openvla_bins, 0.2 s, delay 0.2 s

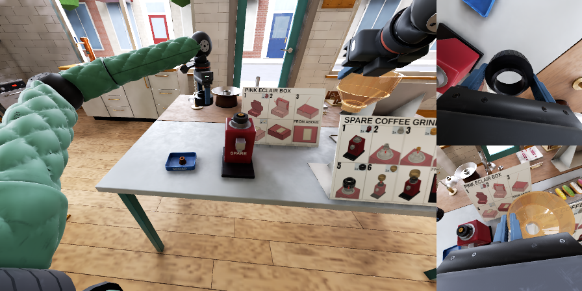R 335 -187 380, 15 1 99, 98 11 -15, 7. L -68 -227 697, 0 80 60, -41 -55 73, 87. Camera 479, 0 -80 -60

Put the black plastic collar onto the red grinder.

128 128 128 128 128 128 0 148 133 108 128 105 111 179
